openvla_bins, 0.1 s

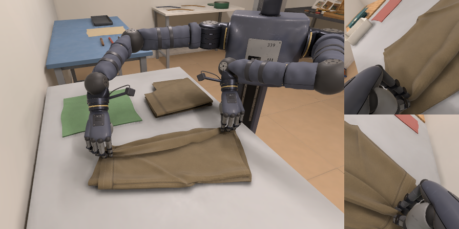R -205 122 722, 0 83 56, 15 55 -82, 3, tips 15 36 125, 20 54 127, 4 53 126, -13 48 122, -29 50 109. L 194 50 831, 0 83 56, -5 -56 83, 0, tips 16 -38 125, 22 -52 126, 6 -50 126, -13 -49 122, -28 -50 110. Base. Camera 534, 0 -83 -56

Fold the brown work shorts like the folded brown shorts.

128 128 128 128 128 128 78 128 115 130 128 137 128 128 138 130 127 135 127 129 135 128 128 128 128 128 128 128 81 127 143 129 128 116 127 128 118 129 128 118 128 130 121 127 128 128 128
